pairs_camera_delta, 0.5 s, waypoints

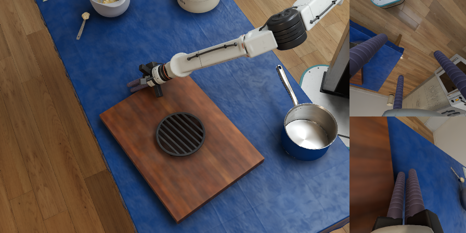R -168 -118 1693, -80 28 54, -60 -42 -68, 12. L 828 -31 1197, 5 50 86, 94 26 -21, 116. Camera 1431, -5 -49 -87

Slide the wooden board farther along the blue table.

R: position x=+57 y=+47 z=-25 rotation rx=+0.8 ry=+1.0 rz=+1.3 grip=+2 | L: position x=+0 y=+1 z=+0 rotation rx=+0.5 ry=+0.2 rz=-0.2
